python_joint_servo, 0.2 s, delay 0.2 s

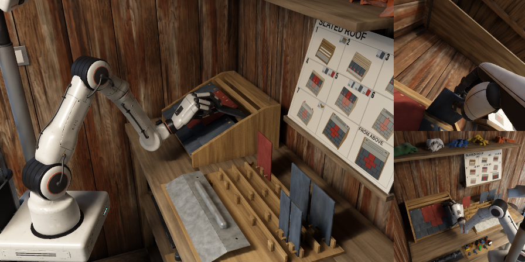R joints -55 33 118 64 -109 21, 573 508 217, 89 39 -22, 21 7 98, 1, tips 21 55 176, 33 76 178, 9 77 176, -15 61 80, -31 59 72. Torso joints 463. Base. Camera 647 -1070 928, -9 88 -46, 100 8 -4
arm.servo_j([-0.960, 0.580, 2.055, 1.111, -1.896, 0.374])
arm.gripper.move(0.001)
arm.move_thumb(0.021, 0.055, 0.176)
arm.move_index(0.033, 0.076, 0.178)
arm.move_middle(0.009, 0.077, 0.176)
arm.move_ring(-0.015, 0.061, 0.080)
arm.move_little(-0.031, 0.059, 0.072)
torso.move(0.463)
base.move(0.000, 0.000, 0.000)

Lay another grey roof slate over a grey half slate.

arm.servo_j([-0.994, 0.587, 2.111, 1.149, -1.851, 0.364])
arm.gripper.move(0.000)
arm.move_thumb(0.024, 0.079, 0.166)
arm.move_index(0.031, 0.064, 0.173)
arm.move_middle(0.008, 0.067, 0.172)
arm.move_ring(-0.014, 0.060, 0.079)
arm.move_little(-0.030, 0.059, 0.072)
